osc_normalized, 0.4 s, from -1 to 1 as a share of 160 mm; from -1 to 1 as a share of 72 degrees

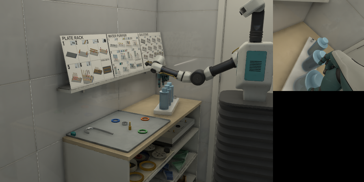R 599 -364 225, 0 -1 -100, -7 -100 1, 46, tips 15 5 124, 15 89 126, 6 44 74, -10 40 66, -21 39 59. Base. Camera 85 1544 654, 34 -91 -24, -94 -35 0

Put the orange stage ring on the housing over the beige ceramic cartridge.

[0.030, 0.000, -0.008, 0.002, -0.002, 0.013, 0.03, 0.000, 0.000, 0.000, 0.000, 0.000, 0.000, 0.000, 0.000, 0.000, 0.000, 0.000, 0.000, 0.000, 0.000, 0.000, 0.000, 0.000, 0.000]
